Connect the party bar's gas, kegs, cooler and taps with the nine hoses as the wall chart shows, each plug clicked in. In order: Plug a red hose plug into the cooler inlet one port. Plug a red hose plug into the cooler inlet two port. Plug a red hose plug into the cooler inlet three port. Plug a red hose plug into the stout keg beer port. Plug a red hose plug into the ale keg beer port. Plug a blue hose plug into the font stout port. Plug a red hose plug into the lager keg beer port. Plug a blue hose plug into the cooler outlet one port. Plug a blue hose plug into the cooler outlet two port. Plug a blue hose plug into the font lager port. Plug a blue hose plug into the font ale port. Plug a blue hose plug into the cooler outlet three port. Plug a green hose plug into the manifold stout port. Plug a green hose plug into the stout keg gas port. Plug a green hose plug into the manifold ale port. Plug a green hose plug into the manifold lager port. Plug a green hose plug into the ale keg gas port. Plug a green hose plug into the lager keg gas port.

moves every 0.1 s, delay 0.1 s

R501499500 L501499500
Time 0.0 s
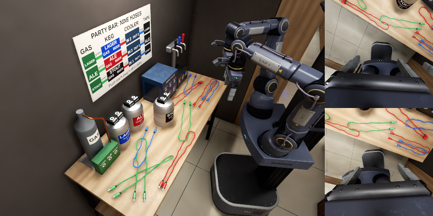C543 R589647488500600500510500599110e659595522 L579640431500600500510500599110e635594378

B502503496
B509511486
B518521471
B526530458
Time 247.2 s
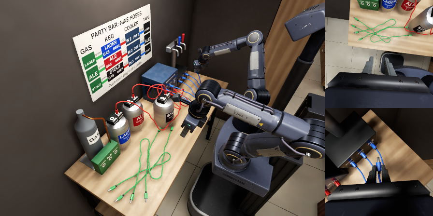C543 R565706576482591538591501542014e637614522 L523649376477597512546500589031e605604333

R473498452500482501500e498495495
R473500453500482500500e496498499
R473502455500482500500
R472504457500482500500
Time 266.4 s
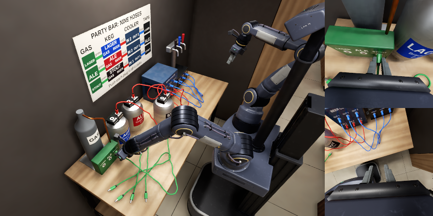C543 R605649519481597517567500574031e662596445 L439727402446579530550500587014e520623367

L504500500
L504500499
hold
hold
L501499500500500500500
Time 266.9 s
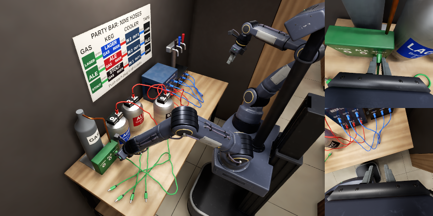C543 R605649518481597517567500574031e662596445 L439727402446578531550500587014e520623366

hold
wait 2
L502499500500500500517
hold
hold
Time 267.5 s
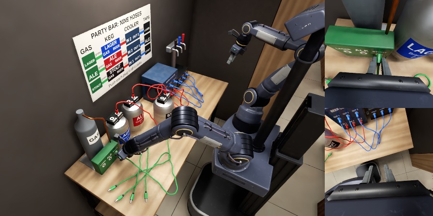C543 R605649518481597517567500574031e662596445 L439727402446578530550500587014e520623366

hold
hold
L500499499
hold
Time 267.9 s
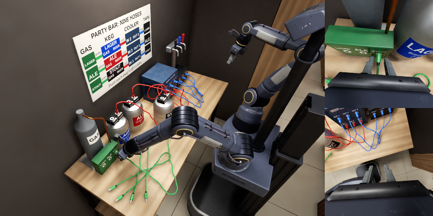C543 R606649518481597517567500574031e662596445 L440727402446578531550500587031e520623366

hold
hold
L508491496
L516483493500501499500
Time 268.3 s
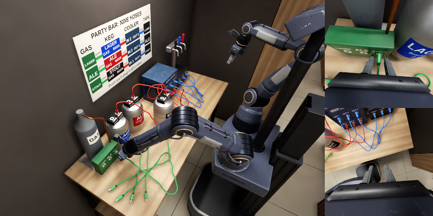C543 R605649519481597517567500574031e662596445 L440726402446579531550500587031e521622366

L520476491
L522474492500503499500
L529473501499509499500
L537477512499515498500
